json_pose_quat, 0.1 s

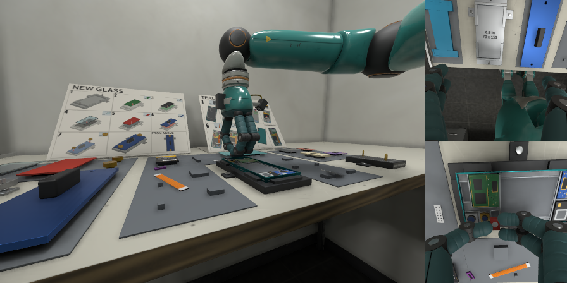R 461 -199 36, -1 -1 -100, -100 -2 1, 6, tips 0 -13 129, 12 10 131, -12 10 131. L 367 217 214, 0 0 -100, 0 -100 0, 126, tips 0 75 145, 12 -74 147, -12 -74 147. Base. Camera 178 -33 92, 93 -36 -8, -36 -93 0
{"right": {"position": [0.461, -0.199, 0.036], "rotation": [0.005, 0.713, -0.701, 0.001], "gripper": 0.006, "thumb": [0.000, -0.013, 0.129], "index": [0.012, 0.010, 0.131], "middle": [-0.012, 0.010, 0.131]}, "left": {"position": [0.367, 0.217, 0.214], "rotation": [0.001, 1.000, 0.000, 0.000], "gripper": 0.126, "thumb": [0.000, 0.075, 0.145], "index": [0.012, -0.074, 0.147], "middle": [-0.012, -0.074, 0.147]}, "base": [0.000, 0.000, 0.000]}

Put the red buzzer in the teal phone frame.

{"right": {"position": [0.461, -0.199, 0.032], "rotation": [0.005, 0.716, -0.698, 0.001], "gripper": 0.000, "thumb": [0.000, -0.008, 0.126], "index": [0.012, 0.007, 0.129], "middle": [-0.012, 0.006, 0.128]}}
